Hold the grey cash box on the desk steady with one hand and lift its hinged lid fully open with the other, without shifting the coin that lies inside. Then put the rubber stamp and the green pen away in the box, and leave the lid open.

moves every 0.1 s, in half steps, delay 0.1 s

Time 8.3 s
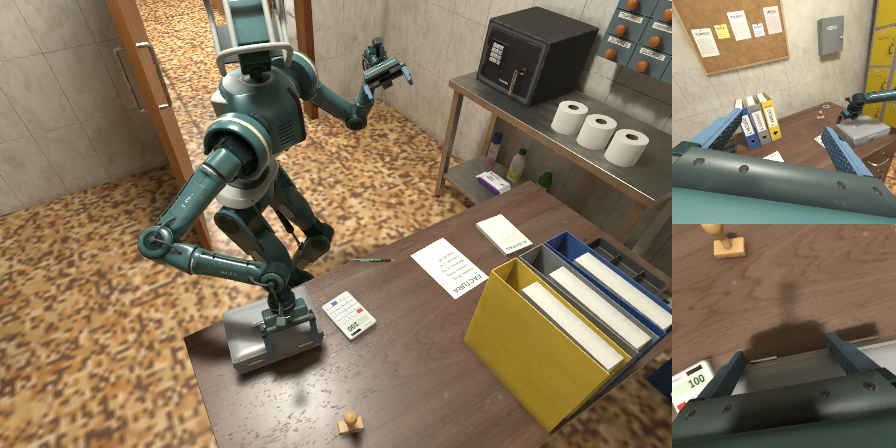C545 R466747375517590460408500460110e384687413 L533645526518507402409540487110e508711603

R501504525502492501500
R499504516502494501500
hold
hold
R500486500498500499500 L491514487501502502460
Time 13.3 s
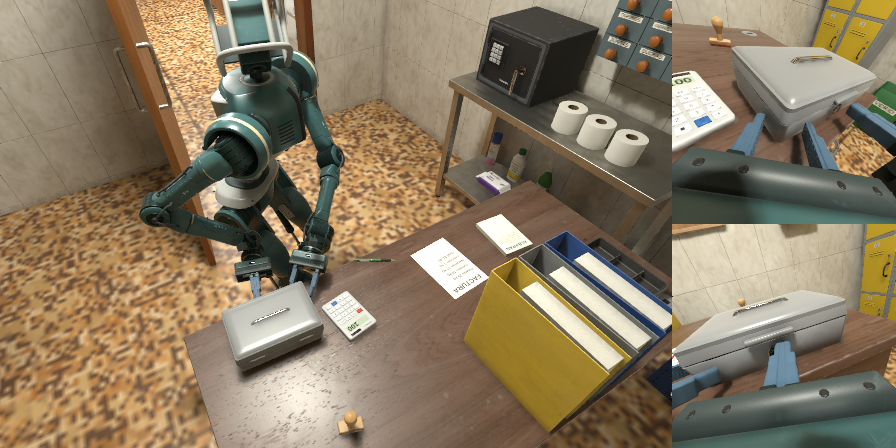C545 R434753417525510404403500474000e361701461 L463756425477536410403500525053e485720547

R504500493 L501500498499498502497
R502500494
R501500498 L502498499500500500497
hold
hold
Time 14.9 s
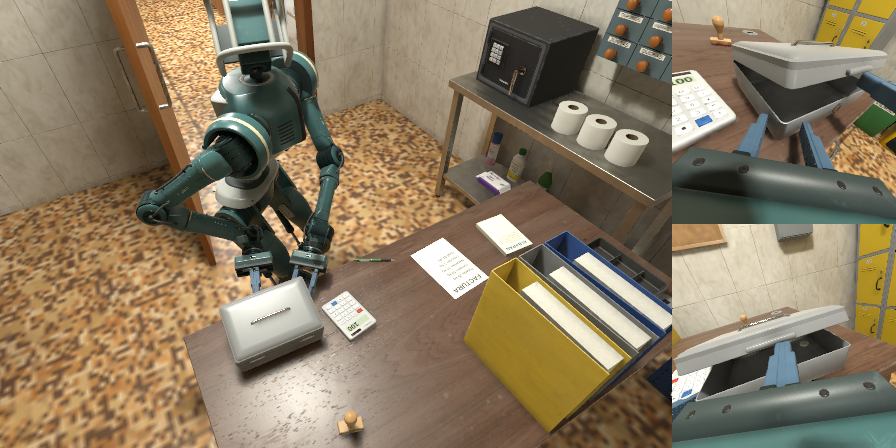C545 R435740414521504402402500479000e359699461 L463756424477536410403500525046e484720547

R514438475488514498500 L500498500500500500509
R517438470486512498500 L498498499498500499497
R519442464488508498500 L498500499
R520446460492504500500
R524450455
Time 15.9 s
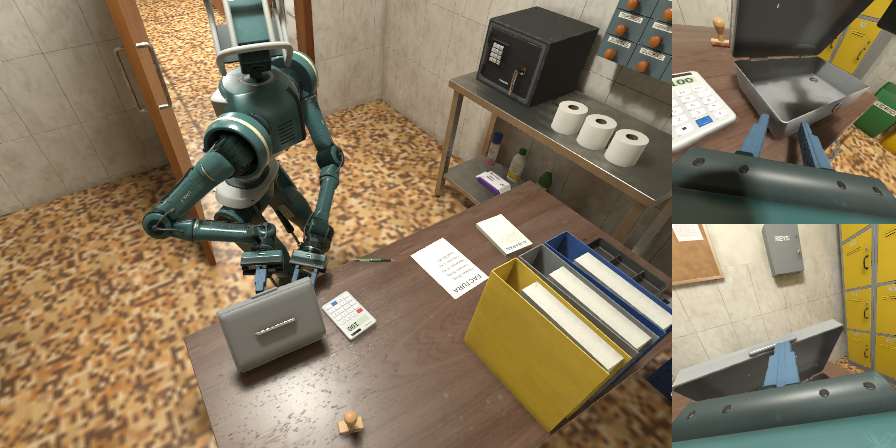C545 R445713394509491401400500491000e366705451 L463756425477536409403500524041e484720547

R526480447
R525486451
R527492460
R527496466
R525498472
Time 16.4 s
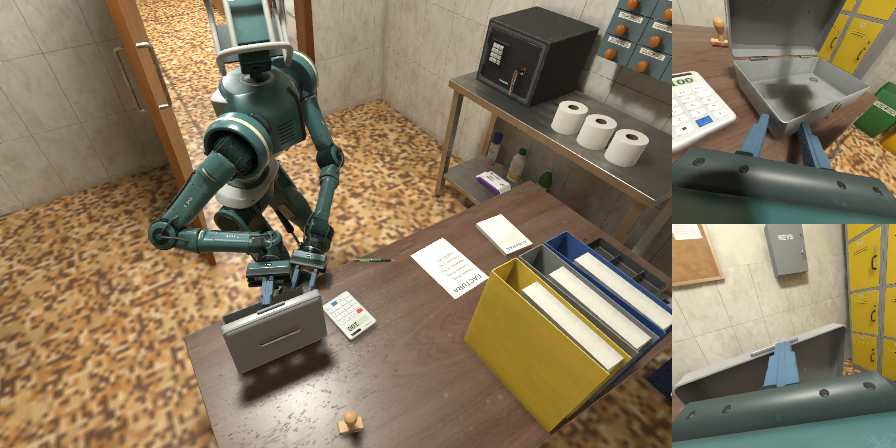C545 R453708381509491401400500491000e373708443 L463756425477536409403500524041e484720547

R522498475
R515498486
hold
R500500500
hold
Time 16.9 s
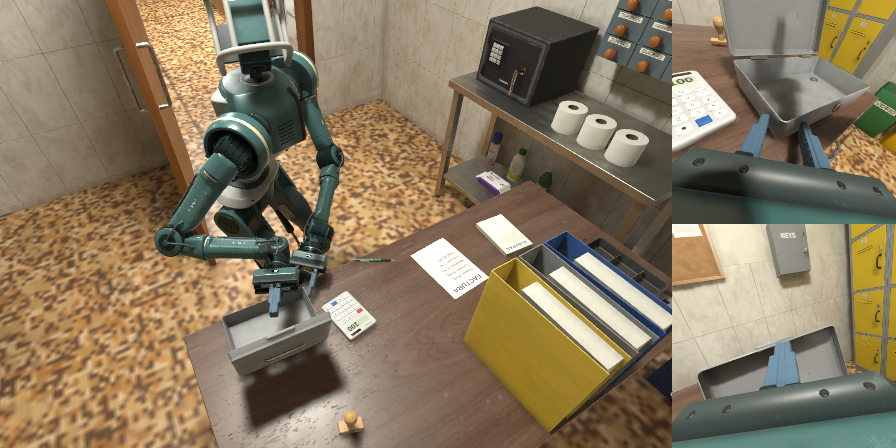C545 R457707376509491401400500491000e377710439 L463756424477536409403500524041e484720547

R499502502502500501540 L499496502500500500519
R501510511506498502540e494494498 L506490516
R500520521510496503540 L515484534
R502534528515492505540 L529478557502498501500
R504544528521492506540 L535470571502494501500
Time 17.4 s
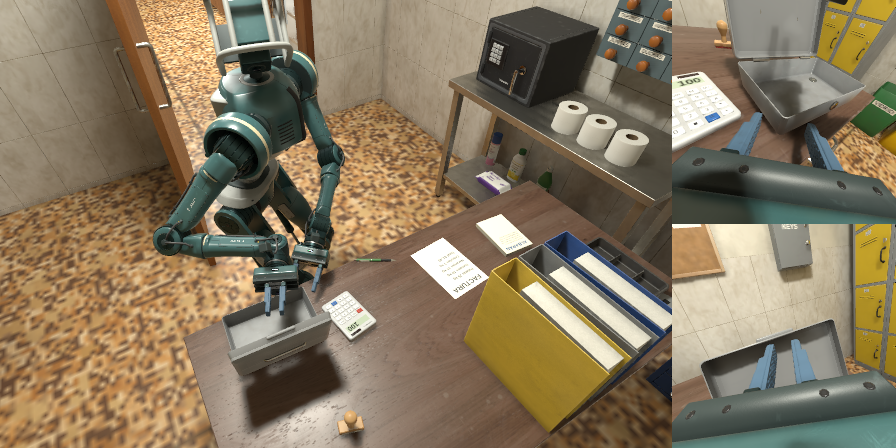C545 R457710379511496401401499489026e376709439 L465754429478536409403500524060e485722551

R506552523527490506540 L544468582504490499500
R507556517529490507540 L547470585506488500500
R509556511529490509540 L551472587509486498500
R510554509529488509540 L553474587509484498500e499512579
R508548507529488509540 L555472588508482500500e500508577
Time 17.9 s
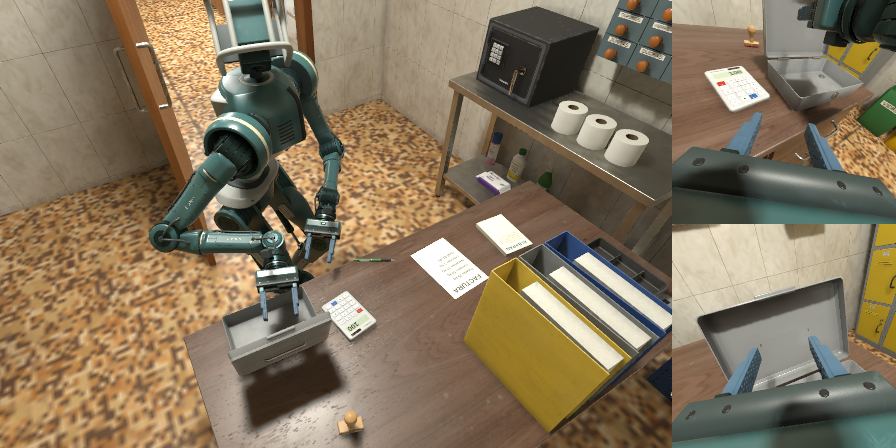C545 R459724384519521404402496480071e374708441 L477746451487541410401500514060e484729573

R506546508529488509534 L556472586510480501500e497504572
R506544508527490506500 L556472584512478502500e493500565
R505544510529490507500 L561472583512476502500e495498559
R505540510529490509500 L562472584514474502500e496496553
R503538509527490508500 L565472582515472505500e501494546
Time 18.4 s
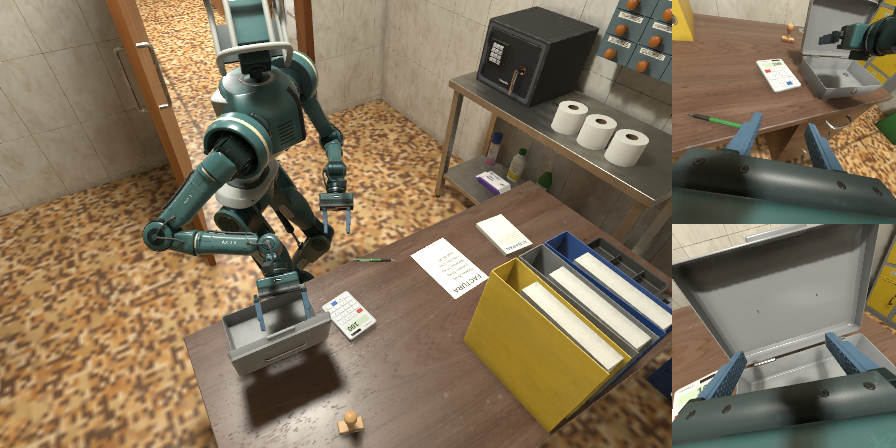C545 R461736386526546415405496469110e372704438 L493738474504550413400499494060e484730592

R502536509525490508500 L566470580515470505500e503490539
R502536509523490507500 L566472578515468505500e507490531
R505536506521492506500 L569472577517466505500e511488524
R504538501521492506500 L569472575517468507500
R505540497520492504500 L571472576517468507500
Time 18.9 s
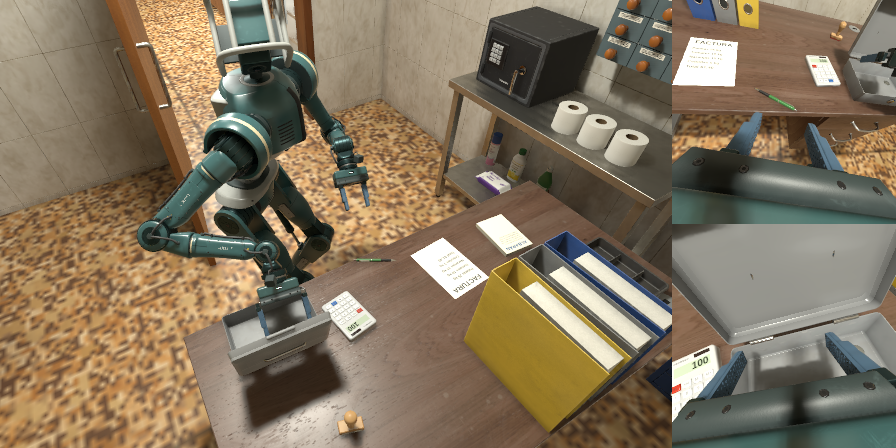C545 R462746388529565429408497460110e371699433 L510730495524562426406497467060e485728602

R504540495517494505500 L571472576517468505500
R504534495513496504500 L562472573515470505500
R504526495510496503500 L553474568513474504500
R501514498 L538480555511480503500
R500504500502500501500 L524484537508486502500
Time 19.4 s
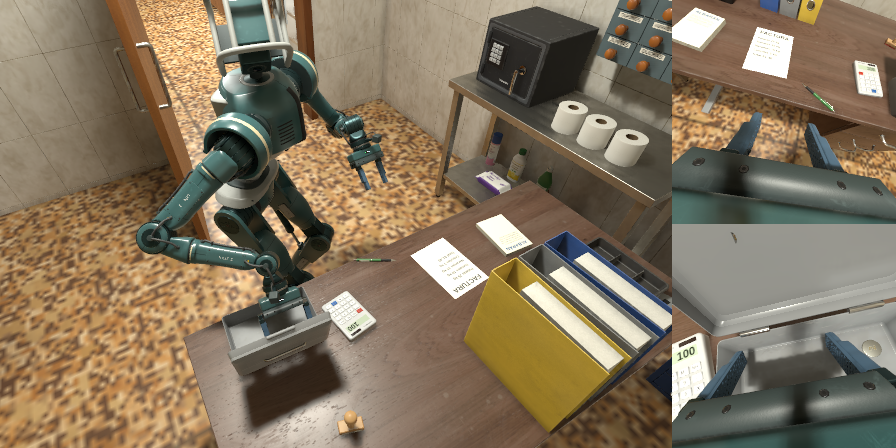C545 R463755386530574440410500455110e373696428 L526723514539572443418499443060e491723608

L511492518504492501500
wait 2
L500500500
R501500498
R503500489
R507500477
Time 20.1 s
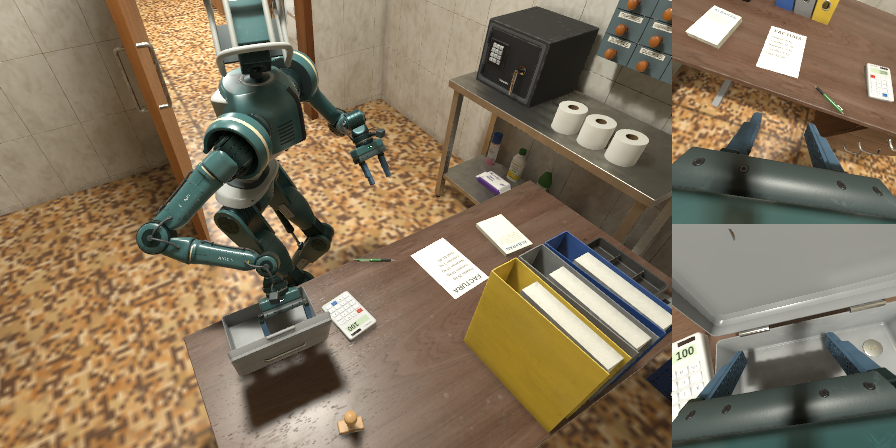C545 R463755387530574440410500456110e374696428 L528722517541574446420500439060e492722608

R508500473500502500500
R505500476500504500500
R503500476500506500500
R500500471500510500500
R499500470500514500500
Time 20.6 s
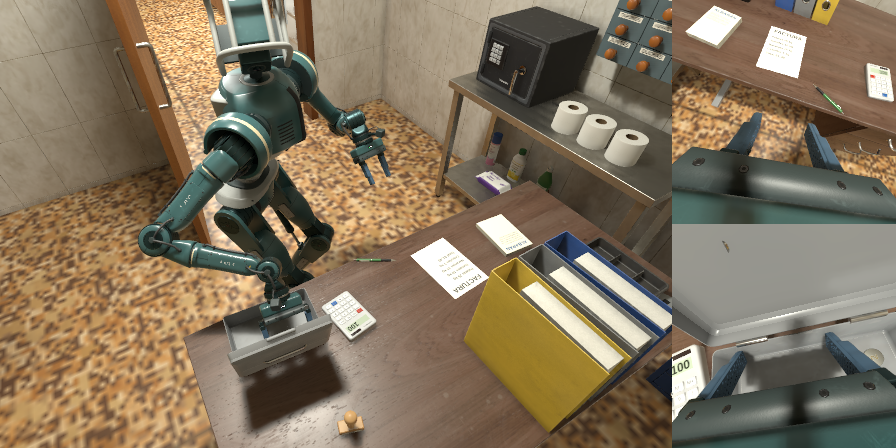C545 R464755381528575439409500458110e376696425 L528722518541574446420500439060e492722608

R497500468498514499500
R495500463498516499500
R495500461498516499500
R495500463498516499500
R492500464500516500500
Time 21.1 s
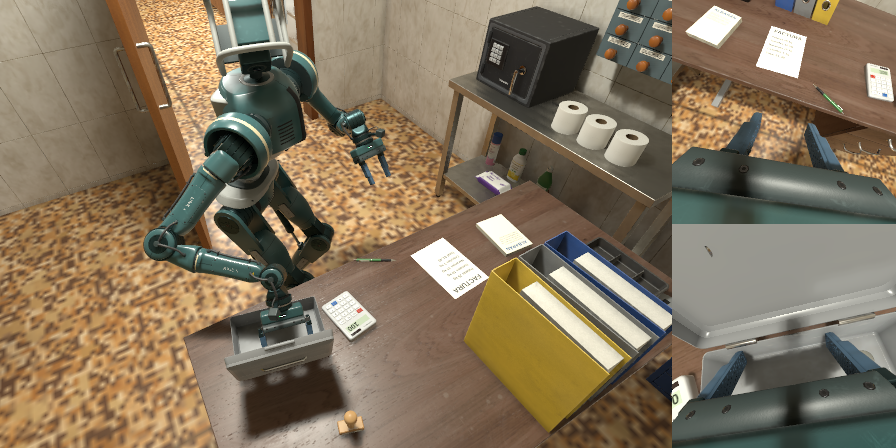C545 R463755373519575436404500471110e380698423 L528722518541574446420500440060e492722608

R491498466500516500500
R491498468498516499500
R490500470498514499500
R491500474498512499500
R492500477499510502500
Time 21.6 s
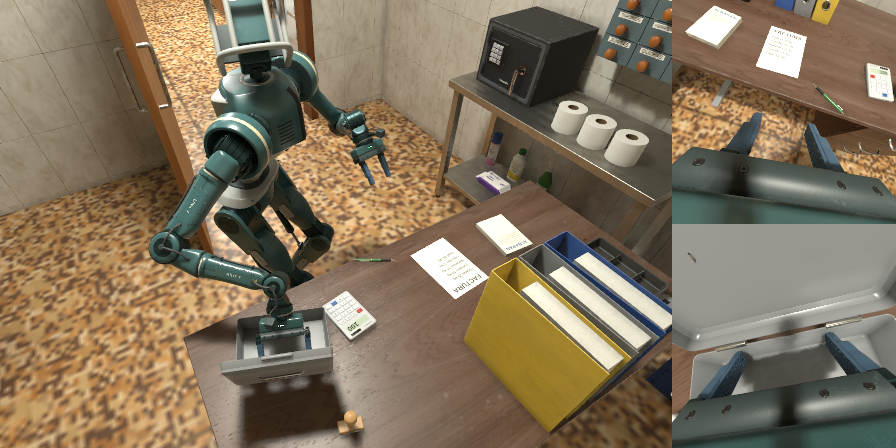C545 R461755366511575434401500484110e383700422 L528722518541574446420500440060e492722608

R494500479499508502500
R494500479498508499500
R493500481498508499500
hold
hold
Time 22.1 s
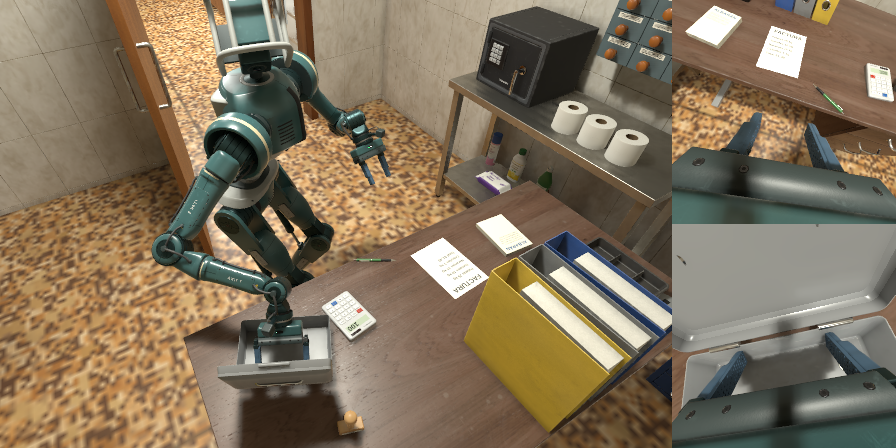C545 R459755361505574433400500492110e385701421 L528722518541574446420500440060e492722608

hold
R482500503
R467500507
R456500508 L500500500
R458498502e467494526
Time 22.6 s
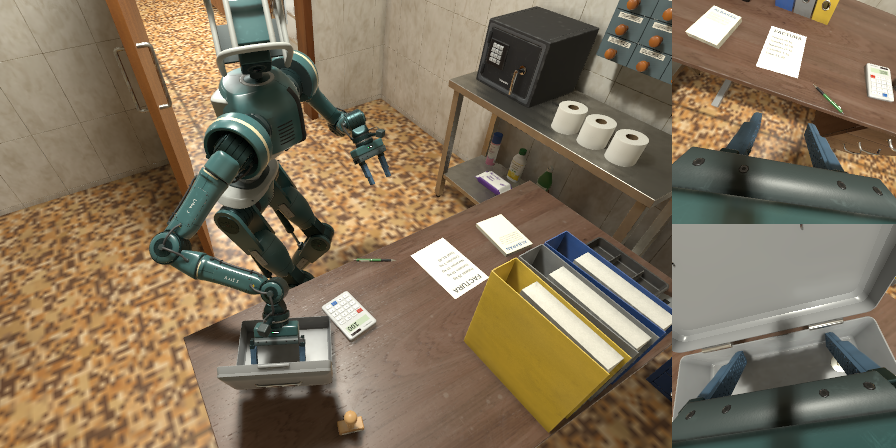C545 R455755362505574433400500493110e383700422 L528722517541574446420500440060e492722608

R463500499
R470500497
R471500498
R470500497
R463502497
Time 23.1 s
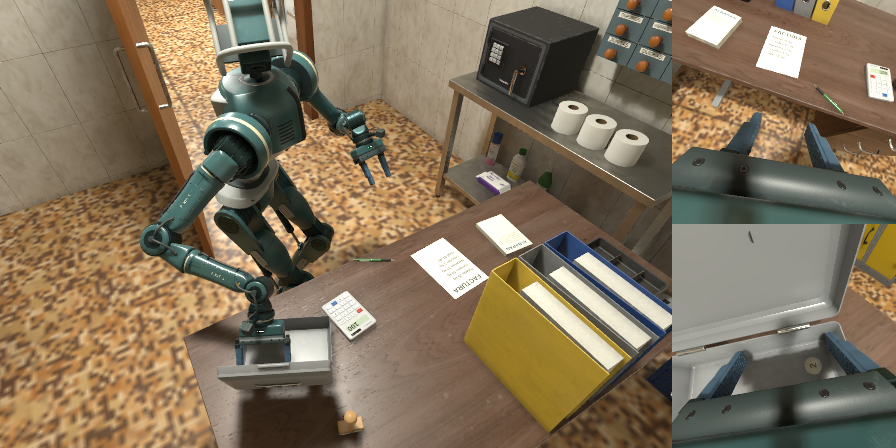C545 R447754362505574433400500492109e376698427 L528722517541574446420500440060e492721609

R461502499
R463502499e478500525
R467502498e482506526
R477502499e490506518
hold
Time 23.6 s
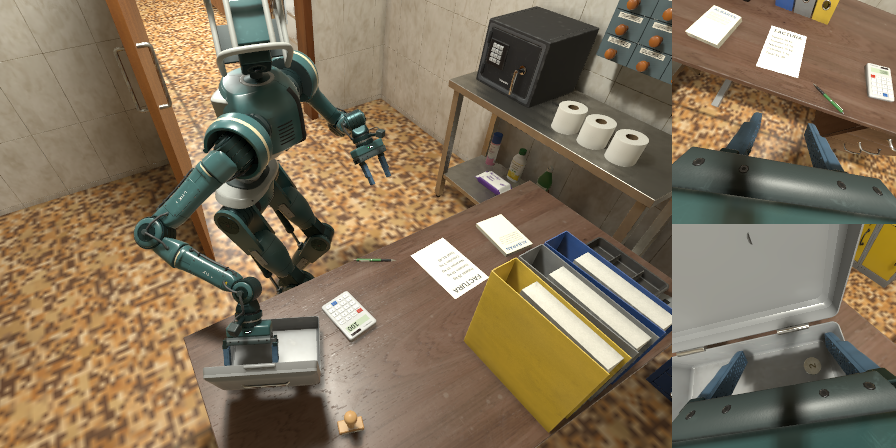C545 R438754361505574433400500492109e370697432 L528722518541574446420500440060e492722608

hold
hold
R509490511500502500497
R526476525502502501500
R548456533502504501500
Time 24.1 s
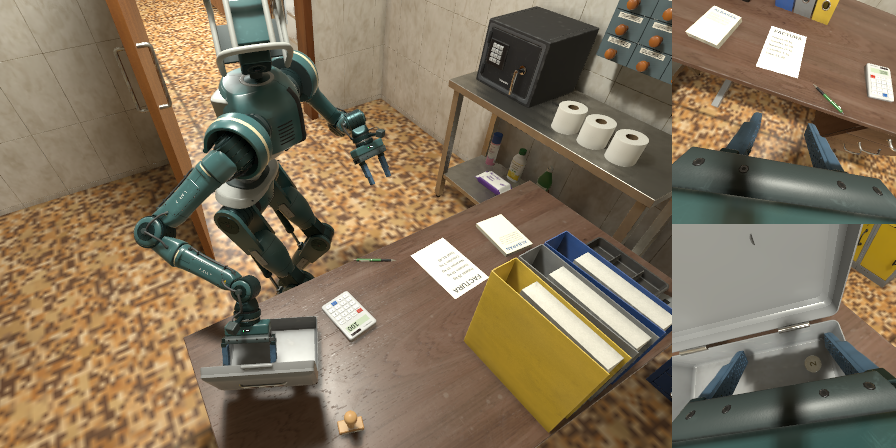C545 R439753363505574433400500493106e370697433 L528722517541574446420500440060e492722608

R562446536504506499497
R574440533506508500500
R582444527508510500497
R594458514508510500500
R602474502506510500497e603500429
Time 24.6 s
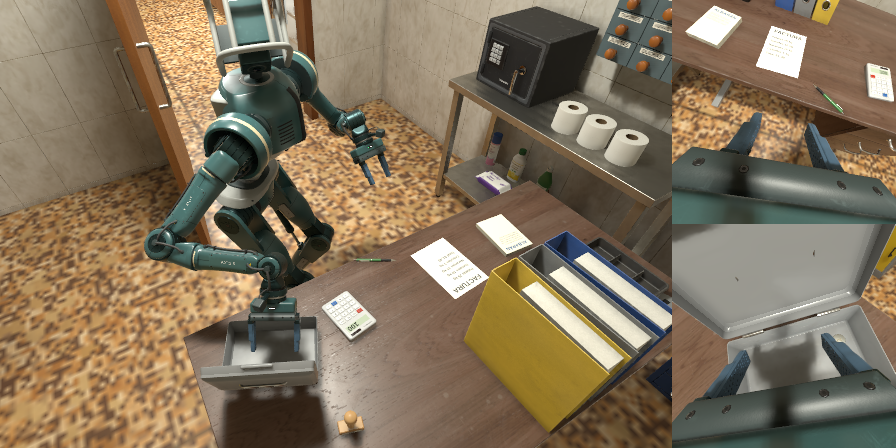C545 R457739371500577437400500500100e381698423 L528722517541574446420500439060e492722608

R607484493506508500500e611498437
R605488490506506500497e609484443
R602488489504506499500e605482457
R595488489502508499497
R595490483505508497500
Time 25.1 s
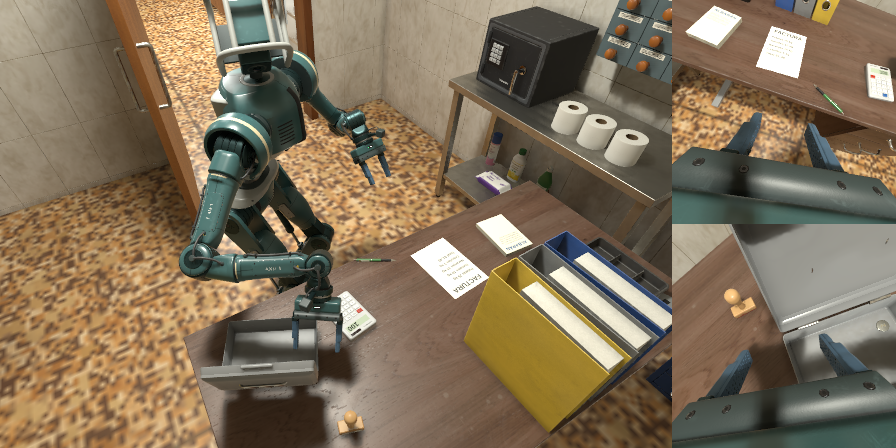C545 R483735369495580440400499508091e409696407 L528722517541574446420500439060e492722608

R597494471507506498497
R588494445505506497500
R565498424505506497497
R537502411505504497500
R513504410502502499497
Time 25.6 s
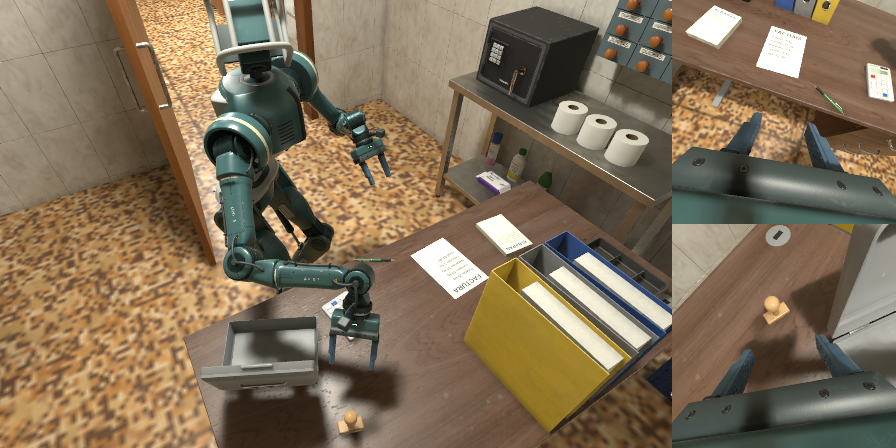C545 R504733355491583445401499515085e436699407 L528722517541574446420500439060e492722608

R500504425501502498500
R496504444501502498497
R497504468
R500504487498498499497
hold
